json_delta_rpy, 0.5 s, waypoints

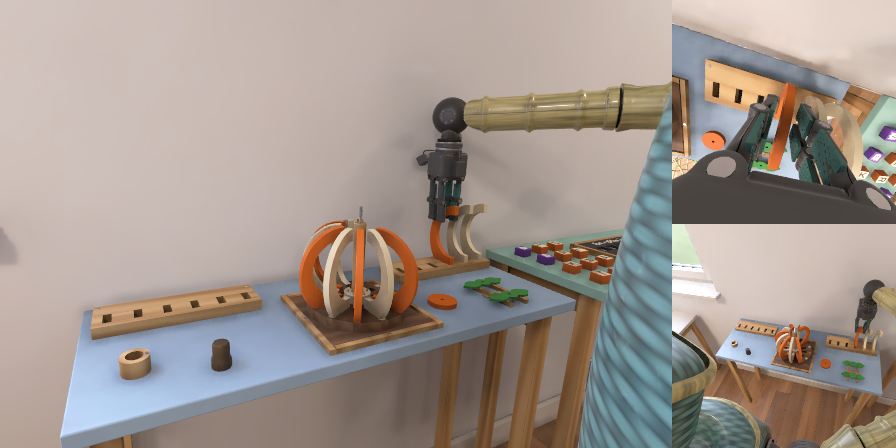R 746 -483 141, -1 0 -100, -15 -99 0, 28. Camera 106 321 348, 78 -58 -24, -59 -81 3

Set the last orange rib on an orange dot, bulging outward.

{"arm": {"position": {"x": -0.2, "y": -0.3, "z": -0.4}, "grip": 0.00}}
